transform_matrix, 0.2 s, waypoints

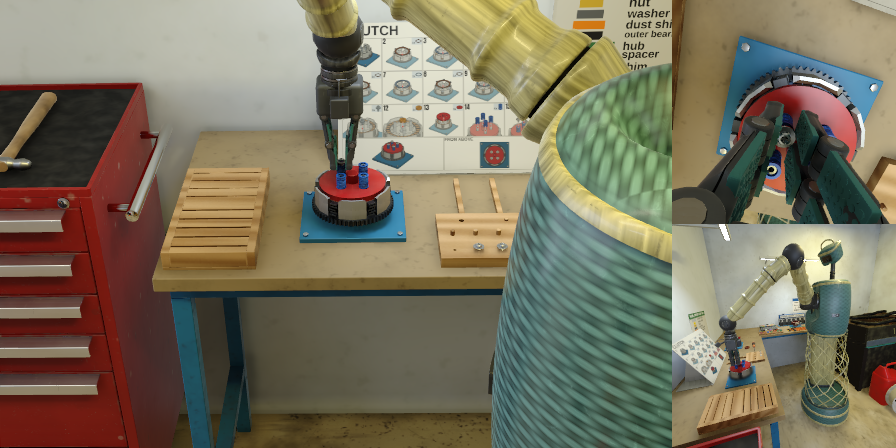R 609 -700 121, 0 1 -100, -95 -32 0, 14. Base. Camera 103 688 895, 30 -80 -53, -94 -34 -3
matrix: 0.316 -0.949 -0.001 0.609 -0.949 -0.316 0.009 -0.700 -0.009 -0.002 -1.000 0.121; gripper: 0.014
base: 0.000 0.000 0.000

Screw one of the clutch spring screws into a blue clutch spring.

matrix: 0.314 -0.949 0.007 0.609 -0.949 -0.314 0.006 -0.700 -0.003 -0.008 -1.000 0.119; gripper: 0.000
